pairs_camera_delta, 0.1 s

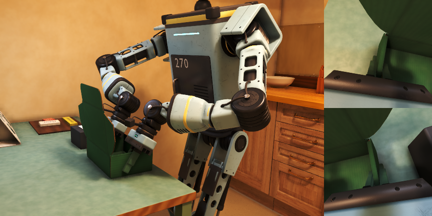R -234 157 1157, -49 86 -13, -52 -17 83, 9. L -118 194 967, -49 86 -13, -53 -17 83, 9. Base. Camera 1205, 2 -98 -19

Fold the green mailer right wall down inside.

R: position x=+0 y=+1 z=-1 rotation rx=-0.6 ry=-0.3 rz=+1.1 grip=-9 | L: position x=+1 y=+4 z=+2 rotation rx=+0.6 ry=+0.6 rz=+0.4 grip=-9 | base forward=+9 left=-14 turn_left=+0.0
